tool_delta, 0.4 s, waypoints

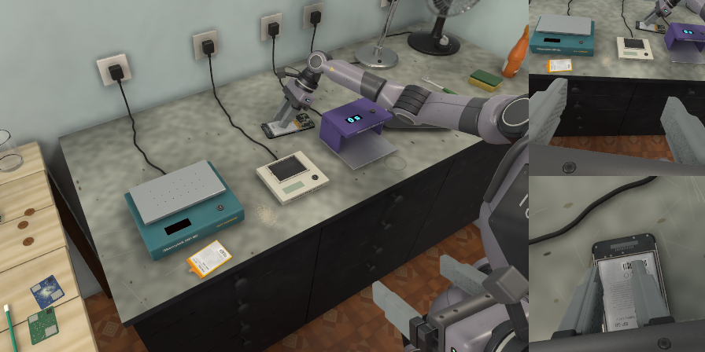R 49 736 955, -52 83 -20, -37 0 93, 30. L 190 441 242, -35 45 82, 93 3 38, 94. Camera 777, 0 72 70, 100 0 0

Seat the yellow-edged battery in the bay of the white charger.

R627396486505498491540 L500500499500500500500
